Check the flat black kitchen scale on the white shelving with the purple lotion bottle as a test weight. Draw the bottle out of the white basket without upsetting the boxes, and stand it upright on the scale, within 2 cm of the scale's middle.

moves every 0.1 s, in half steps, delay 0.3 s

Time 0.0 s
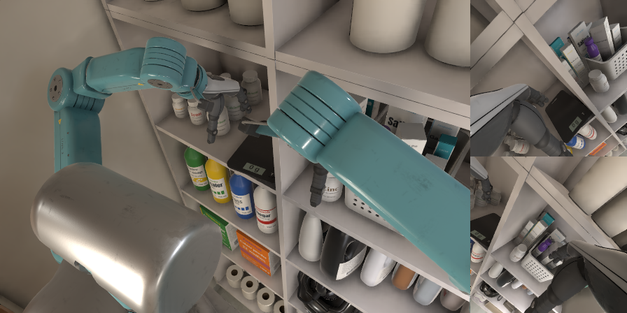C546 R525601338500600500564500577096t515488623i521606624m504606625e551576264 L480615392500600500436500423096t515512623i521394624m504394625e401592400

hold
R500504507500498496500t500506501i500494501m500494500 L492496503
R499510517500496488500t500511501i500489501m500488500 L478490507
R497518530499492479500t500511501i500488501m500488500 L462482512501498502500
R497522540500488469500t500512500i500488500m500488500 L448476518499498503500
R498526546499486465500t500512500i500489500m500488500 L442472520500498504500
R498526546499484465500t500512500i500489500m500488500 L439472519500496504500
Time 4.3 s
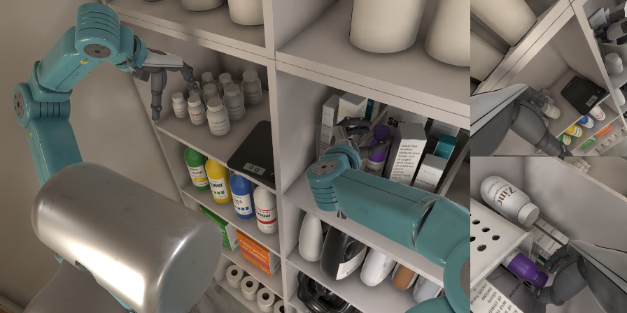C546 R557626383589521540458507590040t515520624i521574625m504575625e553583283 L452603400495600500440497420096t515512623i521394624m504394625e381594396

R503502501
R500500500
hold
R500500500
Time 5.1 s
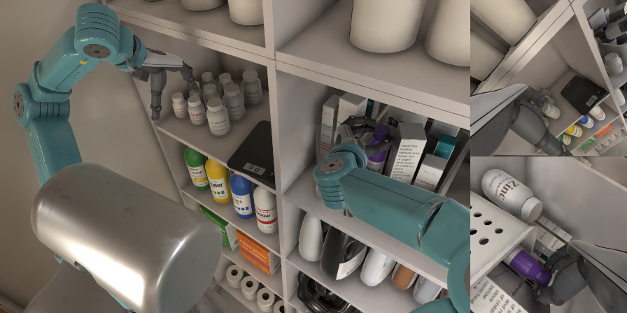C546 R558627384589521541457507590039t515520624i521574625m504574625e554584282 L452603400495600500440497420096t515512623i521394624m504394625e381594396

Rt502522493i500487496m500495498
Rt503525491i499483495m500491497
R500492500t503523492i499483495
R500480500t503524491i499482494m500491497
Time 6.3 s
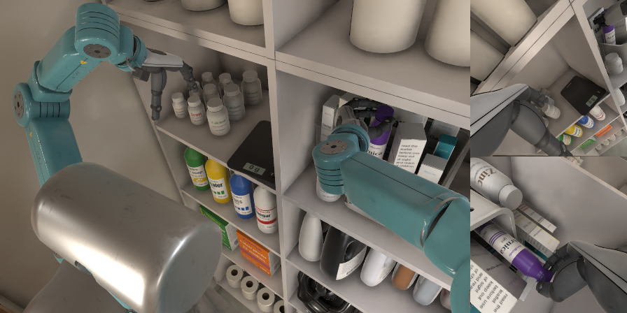C546 R556609380589518541458505591024t516529624i522568625m504569625e549577274 L452603400495600500440497420096t515512623i521394624m504394625e381594396

R461446463510498496500
R450454470507494496500e477478467
R437466478503488498500e477480474
R424478488501482502500e479484485
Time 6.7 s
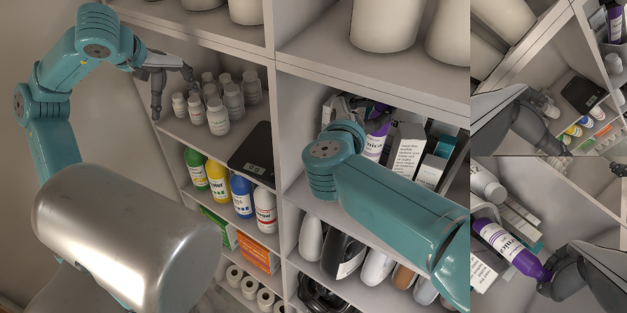C546 R550596372590512543457500590024t516529624i522568625m504569625e547573266 L452603400495600500440497420096t515512623i521394624m504394625e381594396

R415496496498478504500e482486497
R411510504495476503500
R408522511490474504500
R407528513488472503500
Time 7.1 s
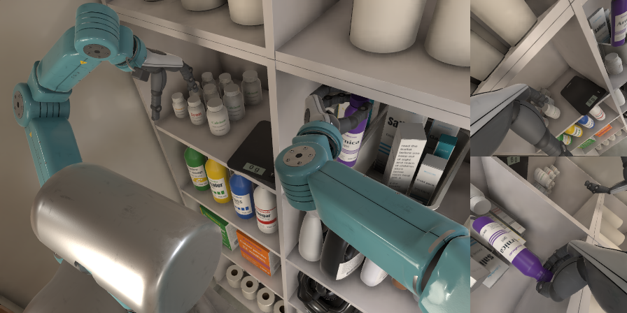C546 R535592369584512553447499585024t516529624i522568625m504569625e542569262 L452603400495600500440497420096t515512623i521394624m504394625e381594396

R406530516489472502500t501526490
R407530518489474502500
R417526521491478501500
R432520523494482501500
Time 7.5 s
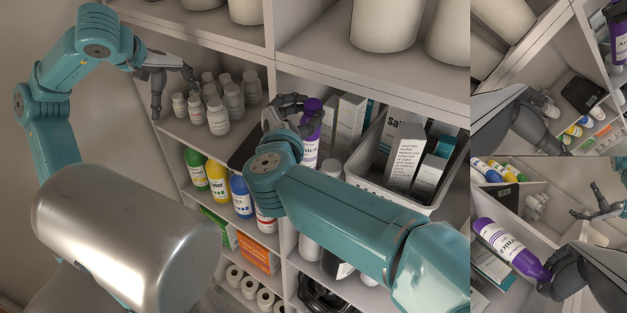C546 R515597372572518567432503573024t516529624i522568625m504569625e539567267 L452603400495600500440497420096t515512623i521394624m504394625e381594396

R456512520497488502500
R482504509498494501500
hold
hold
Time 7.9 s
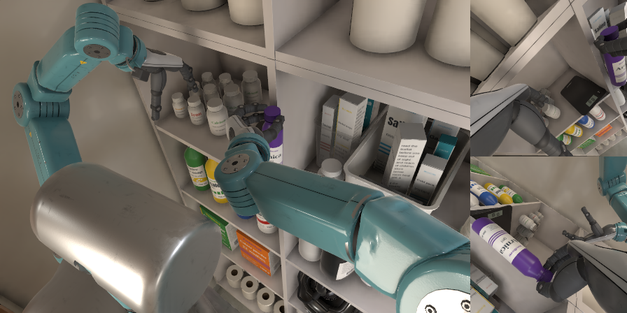C546 R500602377563522574423506564024t515529623i522568625m504569625e535566275 L452603400495600500440497420096t515512623i521394624m504394625e381594396

hold
R482504516e479494515
R465510534497500499500
R453518557496502498500
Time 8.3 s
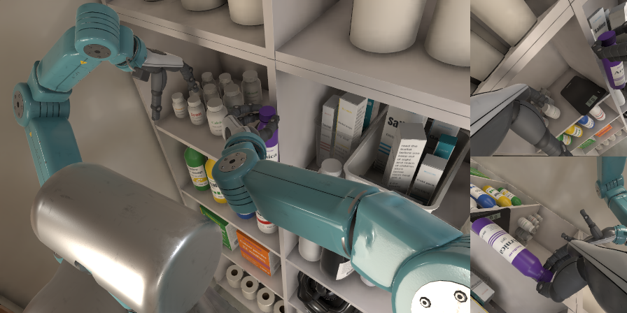C546 R500602377563522575423506563024t515529623i522568625m504569625e535566275 L452603400495600500440497420096t515512623i521394624m504394625e381594396

R453522576496504498500
R465528588498506497500
R483528593501508497500e465534591
R502530593503508498500e497558594
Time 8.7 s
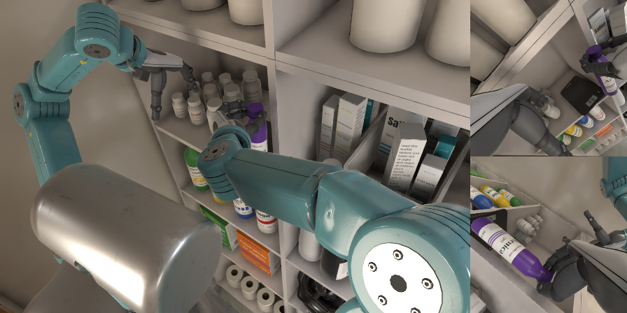C546 R492605388564524573424509564024t515529623i522567625m504569625e525566287 L452603400495600500440497420096t515512623i521394624m504394625e381594396

R516530594503506498500e522580592
R531530591e536592584
R540530586503502498500e535592570
R540532572502502499500e519570549
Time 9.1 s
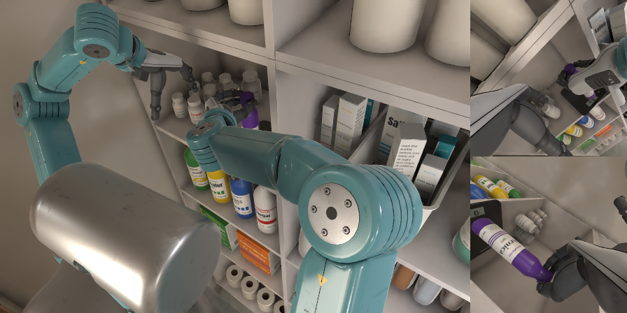C546 R491612407568522569428510568024t515529623i522567625m504569625e522577306 L452603400495600500440497420096t515512623i521394624m504394625e381594396

R534532554499500498500e502540529
R521530529
R508526509
R503522501e510520508
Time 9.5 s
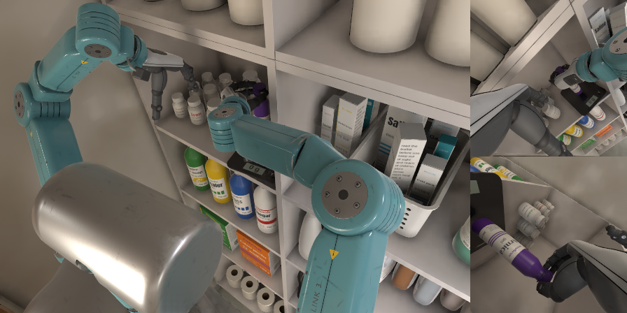C546 R499618422570522568429510569024t515529623i522567625m504569625e526591317 L452603400495600500440497420096t515512623i521394624m504394625e381594396

R502514499e510520508
Re508512505
R500502500
hold
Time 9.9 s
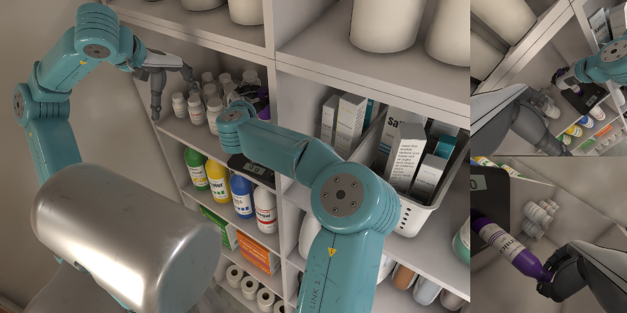C546 R500623424569522569428510569024t515529623i522567625m504569625e527595319 L452603400495600500440497420096t515512623i521394624m504394625e381594396

hold
Rt501513496i499490497m500495498
Rt501500500i500499500m500499500
Rt500499500i500501500m500501500
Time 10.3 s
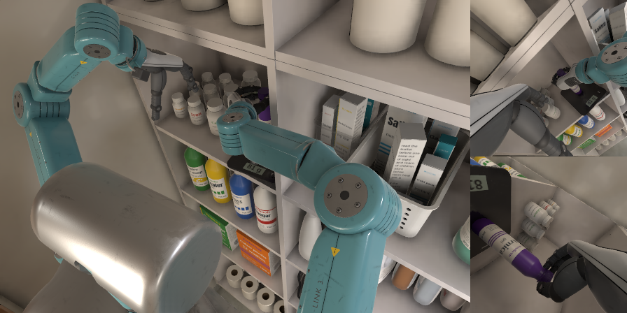C546 R500623424569521569428510569024t515529623i522567625m504569625e528595319 L452603400495600500440497420096t515512623i521394624m504394625e381594396

Rt500499500i500502500m500502500
Rt500499500i500503500m500503500
Rt500498500i500503500m500503500
Rt500489500i500509500m500508500
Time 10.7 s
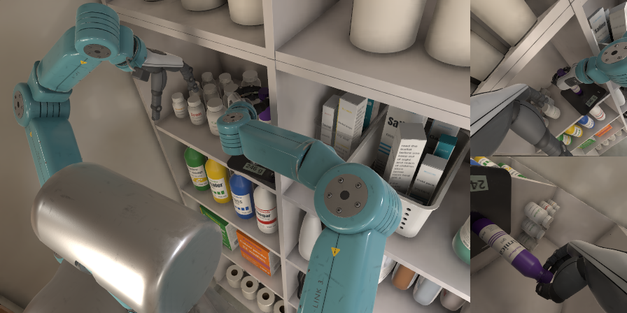C546 R500623424569521569428510569028t515526624i522569625m504570625e528595319 L452603400495600500440497420096t515512623i521394624m504394625e381594396

Rt500489500i500509500m500508500
Ri499506500m500506500
hold
hold
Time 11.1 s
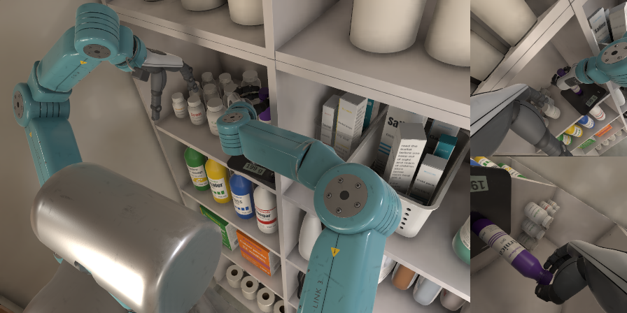C546 R500623424569521569428510569043t515519624i522577625m504577625e528595319 L452603400495600500440497420096t515512623i521394624m504394625e381594396

hold
R494500494i500501500
R486500485e503502501
R474500474e503502501
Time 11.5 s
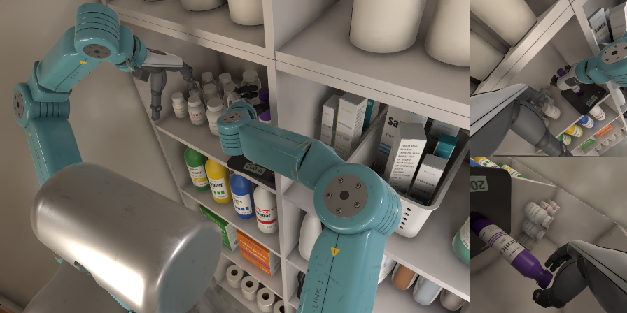C546 R500623424569521569428510569049t515515624i521579625m504579625e528595319 L452603400495600500440497420096t515512623i521394624m504394625e381594396

R462500462e504506502
R453500454e499504503
R448500447e491496501
R449500449e486488500
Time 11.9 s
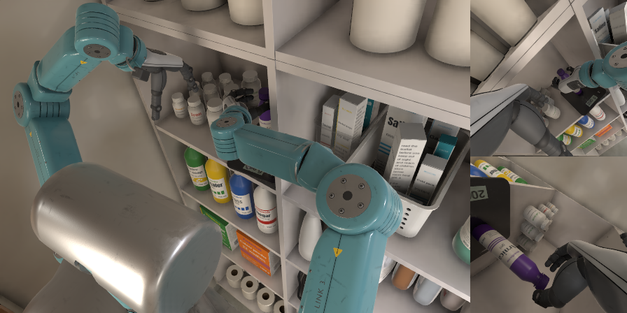C546 R495623419569521569428510569050t515515624i521579625m504579625e528596319 L452603400495600500440497420096t515512623i521394624m504394625e381594396

R455500455
R469500470
R484500486
hold
